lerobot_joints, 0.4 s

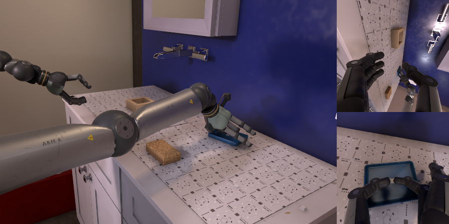R joints 82 -9 -33 20 -27 -52 130, 904 -26 911, 69 4 -73, 20 -97 13, 6, tips 0 -14 130, 23 84 142, 0 9 131, -23 90 139. L joints 69 113 -66 136 -25 -9 -75, 515 422 1003, 89 -15 -43, 43 -7 90, 40, tips 0 30 145, 23 -28 146, 0 -28 147, -23 -28 146. Torso joints 583. Camera 227 -668 1311, 51 79 -34, 85 -53 3
{"right_j1.pos": 81.5, "right_j2.pos": -8.6, "right_j3.pos": -32.9, "right_j4.pos": 20.2, "right_j5.pos": -26.6, "right_j6.pos": -52.3, "right_j7.pos": 129.9, "right_grip.pos": 4, "right_thumb_x.pos": 0.0, "right_thumb_y.pos": -14.3, "right_thumb_z.pos": 129.7, "right_index_x.pos": 23.0, "right_index_y.pos": 84.3, "right_index_z.pos": 141.9, "right_middle_x.pos": 0.0, "right_middle_y.pos": 9.0, "right_middle_z.pos": 131.4, "right_ring_x.pos": -23.0, "right_ring_y.pos": 90.4, "right_ring_z.pos": 139.0, "left_j1.pos": 69.3, "left_j2.pos": 113.3, "left_j3.pos": -66.1, "left_j4.pos": 136.1, "left_j5.pos": -25.4, "left_j6.pos": -9.3, "left_j7.pos": -75.3, "left_grip.pos": 32, "left_thumb_x.pos": 0.0, "left_thumb_y.pos": 29.9, "left_thumb_z.pos": 144.7, "left_index_x.pos": 23.0, "left_index_y.pos": -28.3, "left_index_z.pos": 146.2, "left_middle_x.pos": 0.0, "left_middle_y.pos": -27.9, "left_middle_z.pos": 146.7, "left_ring_x.pos": -23.0, "left_ring_y.pos": -27.9, "left_ring_z.pos": 146.4, "t1.pos": 582.9}

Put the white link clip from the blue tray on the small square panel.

{"right_j1.pos": 78.6, "right_j2.pos": -6.4, "right_j3.pos": -30.5, "right_j4.pos": 33.9, "right_j5.pos": -37.0, "right_j6.pos": -59.0, "right_j7.pos": 135.3, "right_grip.pos": 0, "right_thumb_x.pos": 0.0, "right_thumb_y.pos": -11.3, "right_thumb_z.pos": 127.7, "right_index_x.pos": 23.0, "right_index_y.pos": 88.6, "right_index_z.pos": 139.2, "right_middle_x.pos": 0.0, "right_middle_y.pos": 5.0, "right_middle_z.pos": 128.4, "right_ring_x.pos": -23.0, "right_ring_y.pos": 89.1, "right_ring_z.pos": 139.8, "left_j1.pos": 69.3, "left_j2.pos": 113.4, "left_j3.pos": -66.1, "left_j4.pos": 136.1, "left_j5.pos": -25.4, "left_j6.pos": -9.3, "left_j7.pos": -75.3, "left_grip.pos": 32, "left_thumb_x.pos": 0.0, "left_thumb_y.pos": 30.2, "left_thumb_z.pos": 144.6, "left_index_x.pos": 23.0, "left_index_y.pos": -28.5, "left_index_z.pos": 146.4, "left_middle_x.pos": 0.0, "left_middle_y.pos": -28.6, "left_middle_z.pos": 146.3, "left_ring_x.pos": -23.0, "left_ring_y.pos": -28.2, "left_ring_z.pos": 146.6, "t1.pos": 582.9}
